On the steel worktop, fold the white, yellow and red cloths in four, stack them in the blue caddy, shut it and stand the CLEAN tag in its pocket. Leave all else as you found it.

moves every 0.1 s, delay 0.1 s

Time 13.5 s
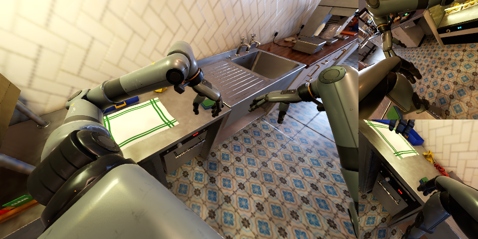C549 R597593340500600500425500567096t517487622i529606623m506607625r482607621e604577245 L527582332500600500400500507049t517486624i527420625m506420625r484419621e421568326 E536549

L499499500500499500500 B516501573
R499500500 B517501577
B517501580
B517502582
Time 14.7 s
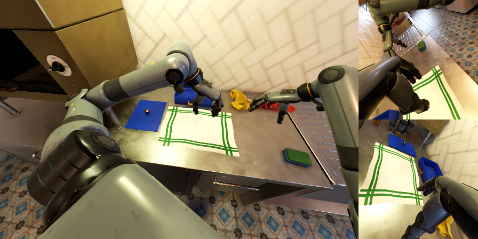C549 R596593340500600500425500567096t517487622i529606623m506607625r482607621e604577245 L527582332500600500400500506049t517486624i527420625m506420625r484419621e421568326 E536549

R500499499 L500500499 B515501567
B514501562
B513501558
B511501553
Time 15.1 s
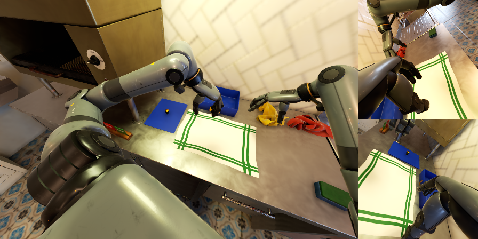C549 R597593340500600500425500567096t517487622i529606623m506607625r482607621e604577248 L527582332500600500400500506049t517486624i527420625m506420625r484419621e419568324 E536549

B510501546
R500499498 B508501540
B507501534
L501499499 B506501526
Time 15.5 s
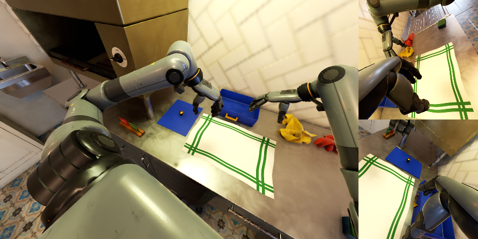C549 R597593340500600500425500567096t517487622i529606623m506607625r482607621e604577245 L527582332500600500400500506049t517486624i527420625m506420625r484419621e421568325 E536549

R501500499 B504501519
L501500499 B502501511
R501500498 L501500498500501500500
hold
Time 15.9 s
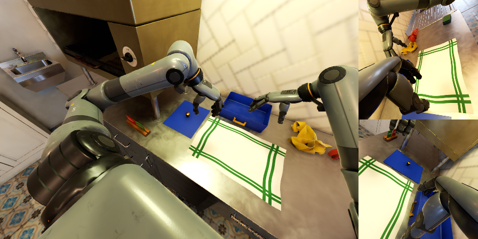C549 R597593340500600500425500567096t517487622i529606623m506607625r482607621e604577244 L527582331500600500400500506049t517486624i527420625m506420625r484419621e421568325 E536549

hold
hold
hold
B500500500 E497500
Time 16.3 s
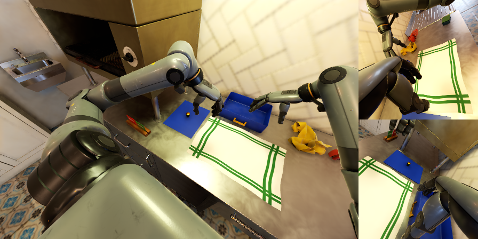C549 R597593340500600500425500567096t517487622i529606623m506607625r482607621e604577245 L527582331500600500400500507049t517486624i527420625m506420625r484419621e421568326 E536549

E479502
E449504
E416506
E395507
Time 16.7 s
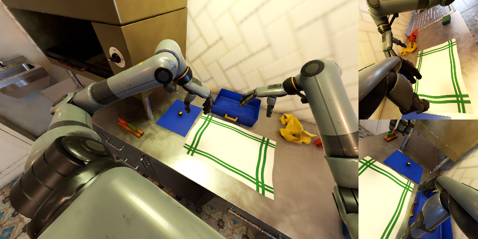C549 R576592355500600500415500552096t517487622i529606623m506607625r482607621e600577263 L509582335500600500401500490049t517486624i527420625m506420625r484419621e406568311 E526550

E392508
E408507
E440504
hold
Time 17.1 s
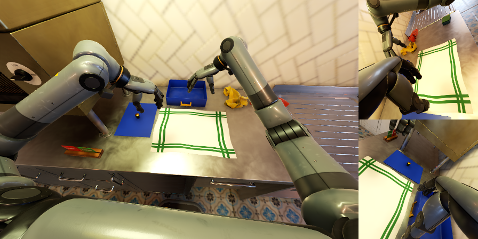C551 R519592375500600500401500514096t517487622i529606623m506607625r482607621e578576300 L466581329500600500413500451049t517486624i527420625m506420625r484419621e381567266 E502551

hold
hold
hold
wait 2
R498508500t500502501i500498501m500498500r500498500 L515512496500504500500
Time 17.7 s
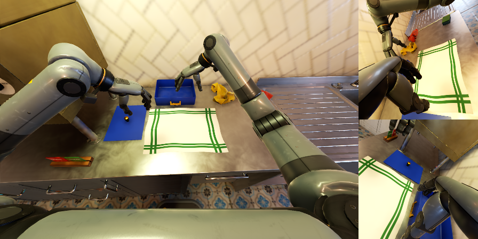C551 R513592376500600500400500510096t517487622i529606623m506607625r482607621e575576303 L462581328500600500415500447049t517486624i527420625m506420625r484419621e380567261 E500552

R496516501500499500500t500507502i499493501m500492500r501492500 L531524493500508500500
R496520502t500511501i499489501m500488500r501488500 L537527492500510500500
R496520502t500510501i499488500m500488500r501488500 L537527493500510500500
R496520501500499500500t500512500i499489500m500488500r501488500 L536528492500510500500
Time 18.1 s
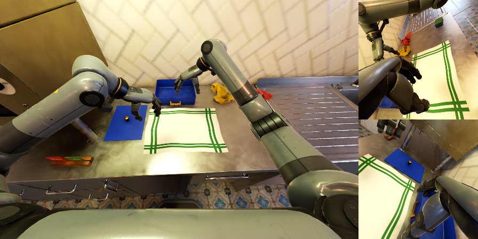C551 R512597376500600500400500509088t517494624i528598625m506599625r483599621e574578302 L473589326500600500410499456049t517486624i527420625m506420625r484419621e383571266 E500552

R495519501t500512500i499488500m500488500r501488500 L536528491500510499500
R495519501t500511500i499489500m500488500r501489500 L536527491500509499500
R495519500500499500500t500504500i500495500m500495500r500495500 L536527492501509499500
R496519501t500504500i500497500m500496500r500497500 L536527492501510499500
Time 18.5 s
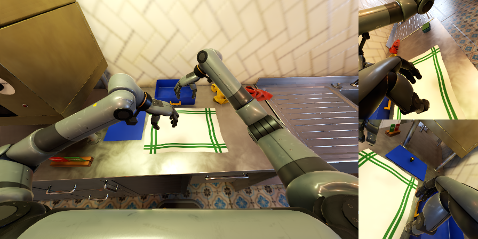C551 R510606377500600500400500508058t517508624i527583625m506584625r484584621e572581302 L489601322500600499405499470049t517486624i527420625m506420625r484419621e391579274 E500552

R496520501t500503500r500498500 L535527492500510500500
R496521501501499500500t500499500i500499500m500499500 L531528493500508500500
R496522501t500505500i500496500m500498500 L526529494500507499500
R497524500t500502500i500499500m500499500 L518530496500505499500
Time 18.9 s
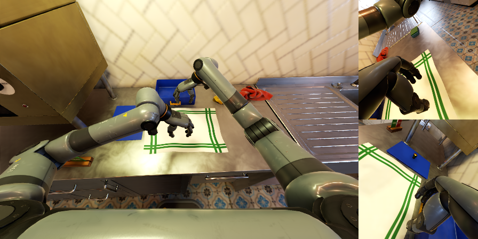C551 R508615377500600500400500506052t517512624i527580625m506581625r484580621e570583301 L504614319499600500401499483049t517486624i527420625m506420625r484419621e401586281 E500552

R499526500t500505500i500498500m500498500 L510528497
R499517500t499500500i500501500m500501500 L504517498501501500500
Ri500501500m500501500 L501505499
R500499499 L500500500
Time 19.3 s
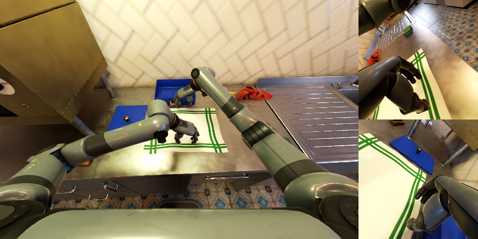C551 R507625377500600500400500506047t517515624i526578625m506579625r484580621e569586299 L510625317500600500401500489049t517486624i527420625m506420625r484419621e405590280 E500552

Rt500499500i500501500
R501502500 L500502500
R500511500 L500511499
R500521500 L500520498
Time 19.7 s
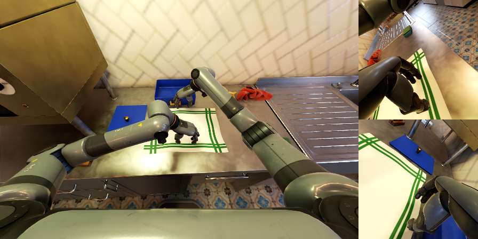C551 R507625377500600500400500506049t517514624i527580625m506580625r484580621e569586299 L510625317500600500401500489049t517486624i527420625m506420625r484419621e405591280 E500552

R500523500 L500523497
R500519499 L500520498
R500511499 L500511499
R500504500
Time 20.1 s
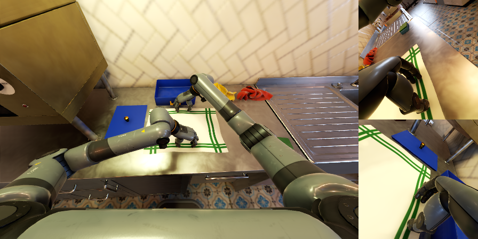C551 R507634377500600500400500506049t517514624i527580625m506580625r484580621e567588298 L510634316500600500401500489049t517486624i527420625m506420625r484419621e405593277 E500552

hold
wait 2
Ri500501500
L500503501
L500507501
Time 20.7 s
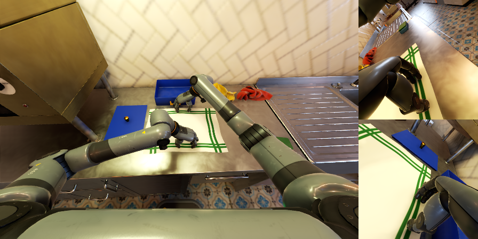C551 R507634378500600501400500506050t517513624i527579625m506580624r484580621e567588299 L510635316500600501401500489049t517486624i527420625m506420625r484419621e405594277 E500552

L499508501499500500500
hold
Rt501500499 L499508501i500498500
Lm500498500
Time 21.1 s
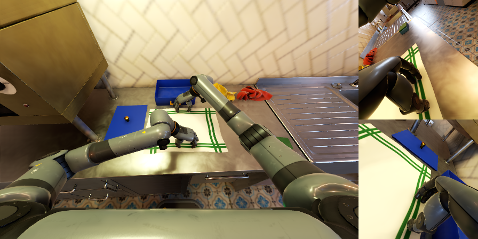C551 R507634378500600501400500506050t516513624i527580625m506580624r484580621e567588299 L510635317501600500401501489049t517487623i526421624m506421624r484419621e405594278 E500552

Ri500501500m500501501
R501505500 Li500498501m500498501
R501507500t500500501i500502500 Lm500498501
R501508501t500505500i500495500m500495500r500495500 Lt500495500i500504500m500504500r500505500
Li500505500m500505500
Rt500505500r500495500 Lr500505500
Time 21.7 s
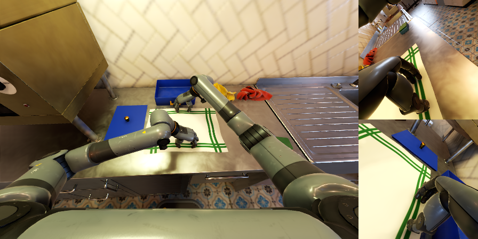C551 R507634378499600501400499506049t517513623i526579624m506579624r485579621e567588299 L510635317501600501401501489049t517486623i526422625m506421624r484420621e405594278 E500552

Rt500504500i500495500m500496500r500495500 Lt500495500i500505500m500505500r500505500
Rt500504500m500496500r500495500 Li500505500m500504500r500505500
Ri500496500m500496500r500495500 Lt501495500m500504500r500505500
R502508501t500504500i500496500m500496500r500495500 Li500504500m500504500r500505500
